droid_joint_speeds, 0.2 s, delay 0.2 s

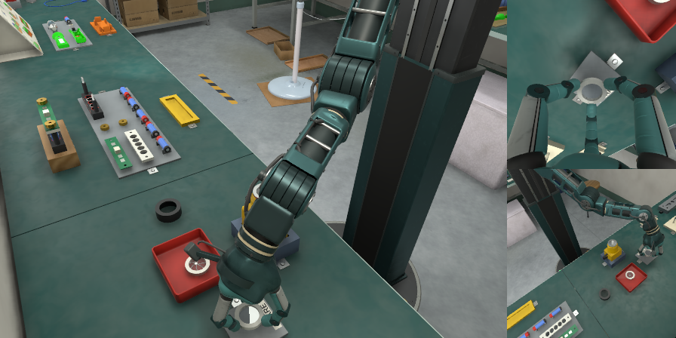R joints -33 40 47 -18 -51 -151, 572 293 47, 0 0 -100, -98 -19 0, 43, tips 0 -29 152, 26 15 152, -26 15 152. Torso joints 731. Base. Camera 745 609 636, -39 -68 -62, -87 49 1

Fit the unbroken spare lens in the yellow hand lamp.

[-0.01, -0.52, 1.25, -0.02, -0.28, -0.01, 0.81, 0.000, 0.000, 0.000, 0.000, 0.000, 0.000, 0.000, 0.000, 0.000, 0.000, 0.000, 0.000, 0.00]
